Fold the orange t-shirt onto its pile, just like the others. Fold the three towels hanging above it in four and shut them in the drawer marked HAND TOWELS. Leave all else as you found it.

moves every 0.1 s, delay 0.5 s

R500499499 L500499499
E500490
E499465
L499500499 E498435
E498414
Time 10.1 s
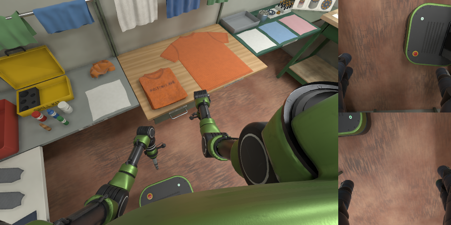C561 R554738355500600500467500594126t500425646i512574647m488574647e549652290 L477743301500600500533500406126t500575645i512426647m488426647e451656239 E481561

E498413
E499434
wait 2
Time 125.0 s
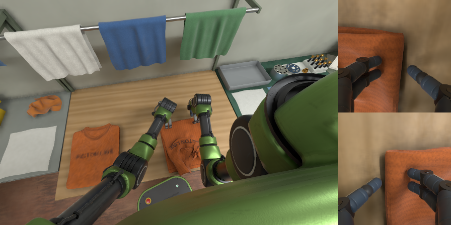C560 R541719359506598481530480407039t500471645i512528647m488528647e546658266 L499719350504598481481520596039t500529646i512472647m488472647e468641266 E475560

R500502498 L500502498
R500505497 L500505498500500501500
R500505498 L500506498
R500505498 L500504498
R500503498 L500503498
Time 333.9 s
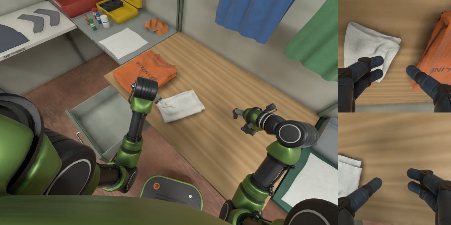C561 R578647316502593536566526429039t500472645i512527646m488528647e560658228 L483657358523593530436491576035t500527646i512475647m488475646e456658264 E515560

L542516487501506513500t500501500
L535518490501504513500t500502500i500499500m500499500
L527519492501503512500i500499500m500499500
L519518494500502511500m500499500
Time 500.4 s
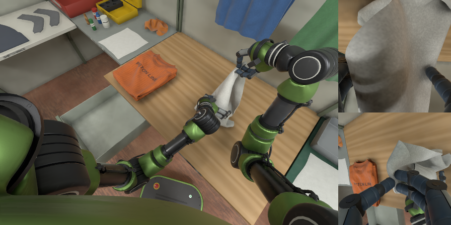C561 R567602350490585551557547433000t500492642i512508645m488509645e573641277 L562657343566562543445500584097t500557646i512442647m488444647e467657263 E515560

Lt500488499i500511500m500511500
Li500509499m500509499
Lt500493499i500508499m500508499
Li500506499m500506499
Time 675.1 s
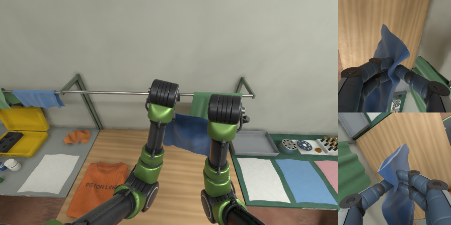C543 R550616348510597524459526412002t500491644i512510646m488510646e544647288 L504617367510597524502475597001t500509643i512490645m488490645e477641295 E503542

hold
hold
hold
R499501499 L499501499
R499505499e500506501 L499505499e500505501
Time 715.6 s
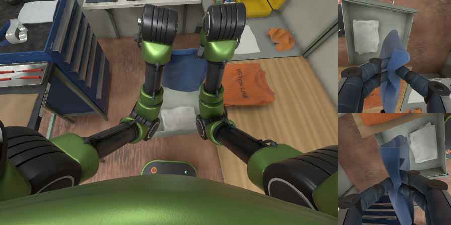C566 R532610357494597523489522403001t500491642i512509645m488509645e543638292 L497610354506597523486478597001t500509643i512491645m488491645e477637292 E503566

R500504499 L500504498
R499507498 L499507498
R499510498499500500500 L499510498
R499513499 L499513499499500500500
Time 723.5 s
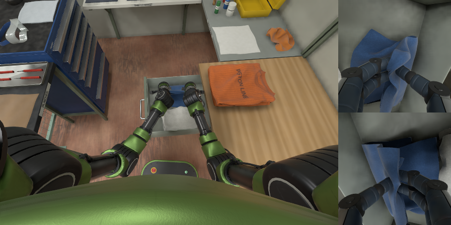C566 R530714373496591540490540409001t500491643i512509645m488509645e554655253 L496714374503591541487460591001t500509643i512491645m488491645e456654261 E503566

R500506493502500500500 L500506495
R501504495 L500504496
hold
hold
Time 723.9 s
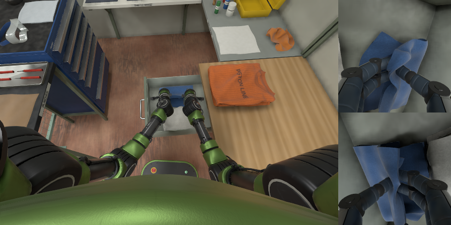C566 R531720368496589545490545411001t500491643i512509645m488509645e555656247 L496720369502589546487455588001t500509643i512491645m488491645e455655257 E503566

L500500499
hold
hold
hold
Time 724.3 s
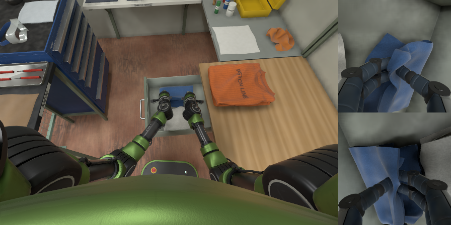C566 R531722366496588547490547412001t500491643i512509645m488509645e556656245 L496722368502588548487453587001t500509643i512491645m488491645e454655255 E503566

hold
R500501499 L500501499
R500503498 L500503498
R500505497 L500506496501499501500
R500507495501500499500 L500507496
R500507495 L500507496
R500505496t500512495i500490496m500490496 L500506497t500487494i500510496m500509496
R500501497500500500500t500510496i500492497m500492497 L500502497500500500500t500490495i500508497m500507497
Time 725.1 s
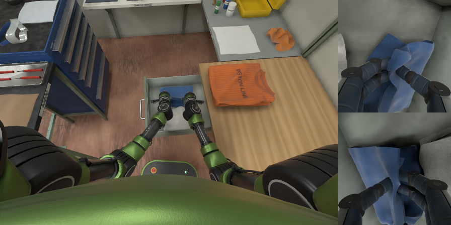C566 R531723365496588547490547412001t500491643i512509645m488509645e556656245 L496723367502588547487453587001t500509643i512491645m488491645e454655255 E503566

R500499497t500509496i500493497m500493497 L500499497t500491496i500507498m500506498
R500498497t500505498i500496498m500496498 L500498496t500494498i500504499m500504499
R500497497t500497501i500503500m500502500 L500497496t500502501i500497501m500497501
R500497496t500491502i500509501m500508501 L500497496t500509502i500492501m500491502
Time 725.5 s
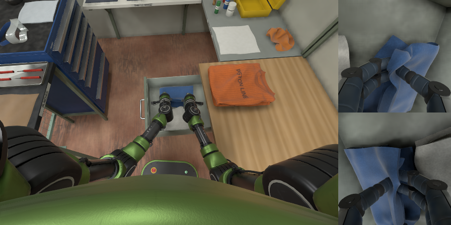C566 R531725364497588548491547412001t500491643i512509645m488509645e556656244 L496725366501588548486452587001t500509643i512491645m488491645e454655255 E503566

R500497496i500507501 L500497496t500508502i500493501m500493501
R500497496t500487502i500511501m500511501 L500498496t500513501i500489501m500489501
R500497497t500494501i500505501m500505501 L500497497t500505500i500496500m500496500
R500497497t500492500i500508500m500508500 L500497497t500508500i500492500m500492500
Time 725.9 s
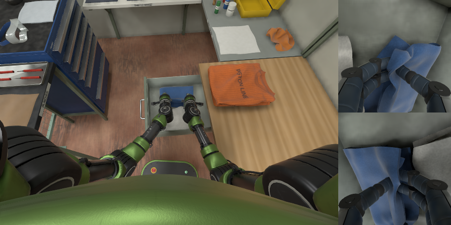C566 R531725364497588548491547412002t500491643i512509645m488510645e556656244 L496725365501588548487453587002t500510644i512491645m488491645e454655255 E503566

R500497496m500505500 L501497497
R500497495 L501497496t500504500
R500497494499500500500t500499500 L501496494499500500500
R501495491498500500500 L500495490498500500500
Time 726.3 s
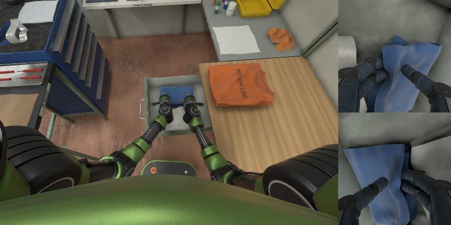C566 R531724362497588548491547412023t500479646i512519647m488520647e556656242 L496725364501588548487453587023t500521646i512481647m488481647e454655254 E503566

R501492488497500500500 L500493487497500500500
R501489485496500500500 L500489485496500500500
R501485484495500501500 L501485485495500499500
R500482486494500501500 L501482486494500498500
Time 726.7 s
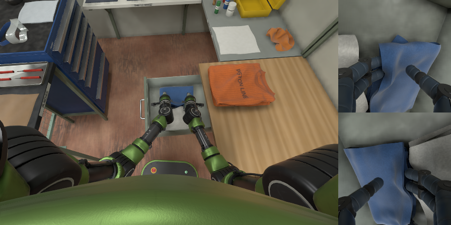C566 R531723361497588548490547412034t500474645i512525647m488525647e557656241 L497724363501588548486453587034t500526646i512475647m488475647e453656253 E503566

R498479488492500502500 L501480488492500498500
R496478490491500502500 L501477490491500498500
R494476491491500502500 L501476492490501498500
R494475493491499502500 L501475494491501497500
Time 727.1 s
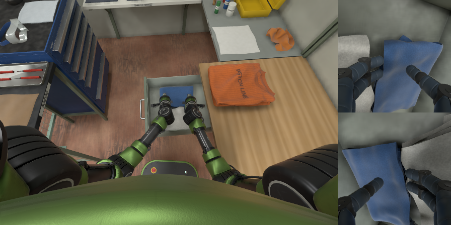C566 R532721357497590544490544411034t500474646i512525647m488525647e558656238 L497721359501590545486456589034t500527646i512475647m488475647e451656250 E503566

R494474495490499502500 L500474496491501497500
R495473498491499501500 L500473498491500498500
R496473499491500501500 L500473499491500499500
R497473500492500500500 L500473500492500499500
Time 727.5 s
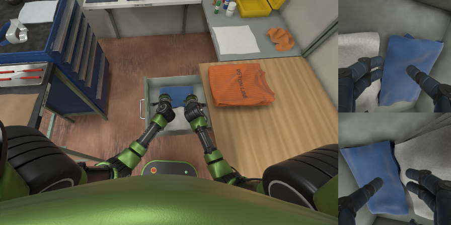C566 R531714353495593535489535407034t500474646i512525647m488525647e559656235 L497714355503593536485465593034t500527646i512475647m488475647e450656248 E503566

R498473501492500500500 L500473501492500499500
R498472502492500500500 L500472502492500500500
R498471503492500501500 L500471503492500500500
R498471503492500501500 L500471504493500500500
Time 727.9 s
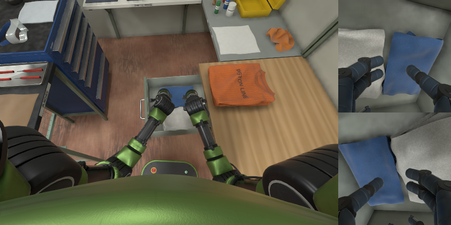C566 R529705351493597525490524403034t500474646i512525647m488525647e558656238 L497705353507597525485476596034t500527646i512475647m488475647e450656249 E503566

R498471504493500500500 L500471505493500499500
R498472505493500500500 L500472505493500499500
R498473506494500500500 L499473505494500500500
R498476506495500500500 L499476506495500500500
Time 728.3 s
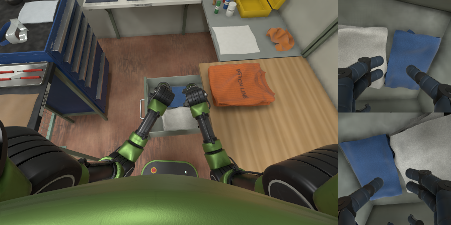C566 R528695351492599515489514402034t500474646i512525647m488525647e556656243 L497695354507599515485486598034t500527646i512475647m488475647e453656253 E503566

R499480505496500500500 L499480505496500500500
R500486504 L500486504
R500491502498501500500 L500491502498500500500
hold
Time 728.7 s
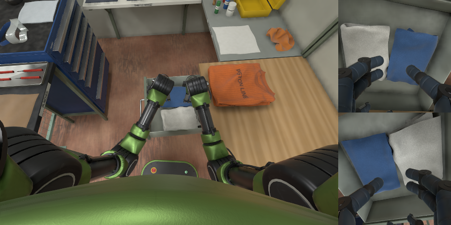C566 R528686353492599508489507401034t500474646i512525647m488525647e554655251 L497687355508599508485494599034t500527646i512475647m488475647e456655260 E503566

hold
hold
R500499499 L500499499
R500497499 L500496499
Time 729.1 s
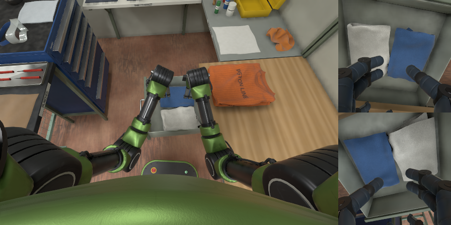C566 R527679355492600502489501401034t500474646i512525647m488525647e552654258 L497679357508600502485499599034t500527646i512475647m488475647e458653265 E503566

R500492499e500493501 L500492499e500493501
R500486500e500486501 L500486499e500486501
R500480500e500479501 L500481499e500479500
R500476499e500476501 L500476499e500476501
R499471499e499474502 L500471499e501474502
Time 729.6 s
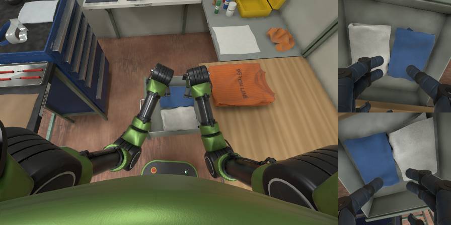C566 R527678355492600501488500401034t500474646i512525647m488525647e552654259 L497678357508600501485500599034t500527646i512475647m488475647e459653266 E503566

R499468499e499474503 L500467499e501473503
R500470499e499474503 L500470499e501474502
R500472499e500475502 L499473499e501475502
R500476499e500475501 L499476499e500475501
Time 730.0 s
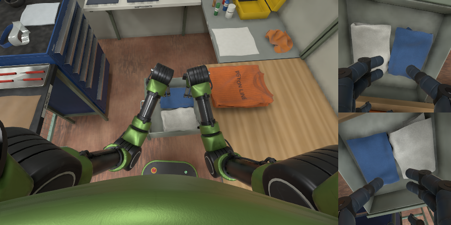C566 R527678355492600501488500401034t500474646i512525647m488525647e552655259 L497678357508600501485500599034t500527646i512475647m488475647e459654266 E503566

R500475499e500475501 L500475499e500475501
R500474499e500475501 L500474499e501475501
R500474499e500475501 L500475499e501475501
R500474499e500475501 L500474499e501475501
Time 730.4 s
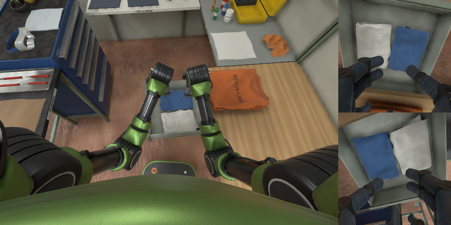C566 R527676355492600501488500401034t500474646i512525647m488525647e551655260 L497677357508600502485500599034t500527646i512475647m488475647e459654267 E503566

R500475499e500475501 L500475499e500475501
R500476499e500475500 L500476499e500475501
R500475499e500475501 L500475499e500475501
R500475499e500475501 L500474499e500475501
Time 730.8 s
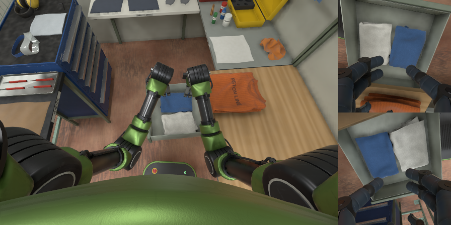C566 R527676355492600501488500401034t500474646i512525647m488525647e551655260 L497677357508600501485500599034t500527646i512475647m488475647e459654267 E503566

R500475499e500475501 L500475499e500475501
R499476499e500475501 L500475499e500475501
R499475499e500475501 L499475499e500475501
R500475499e500475501 L499475499e500475501
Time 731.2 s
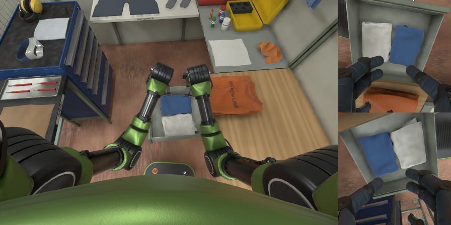C566 R527676355492600501488500401034t500474646i512525647m488525647e551655260 L497677357508600501485500599034t500527646i512475647m488475647e459654267 E503566

R500475499e500475501 L500475499e500475501
R500475499e500475501 L500475499e500475501
R500475498e500475501 L500475499e500475501
R500476498e500475500 L500476499e500475500
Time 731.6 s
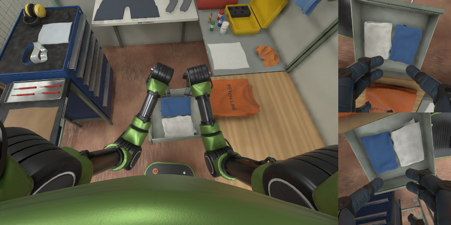C566 R527676355492600501488500401034t500474646i512525647m488525647e551655260 L497677357508600501485500599034t500527646i512475647m488475647e459654267 E503566

R500479499e500475499 L500479499e500475499
R500484499e500479499 L500484499e499479499
R500490499e500486500 L500490499e500486499
hold
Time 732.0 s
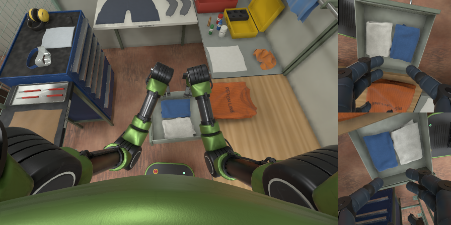C566 R527676355492600501488500401034t500474646i512525647m488525647e551655260 L497677357508600501485500599034t500527646i512475647m488475647e459654267 E503566

hold
hold
hold
B500500497
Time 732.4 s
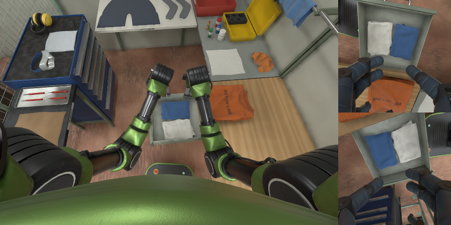C566 R527678355492600501489500401034t500474646i512525647m488525647e552654259 L497678357508600501485500599034t500527646i512475647m488475647e459653266 E503566

B499499491
B498499483
B497498476
B497497469
B496497462
